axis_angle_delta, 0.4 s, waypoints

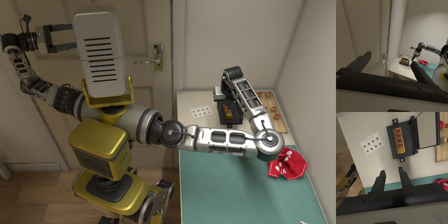R 366 -324 146, 19 8 -98, 41 -91 0, 36. L 215 267 445, 70 -71 -7, -71 -69 -12, 110. Base. Camera -474 -446 974, 63 29 -72, 40 -92 -2

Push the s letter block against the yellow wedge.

done
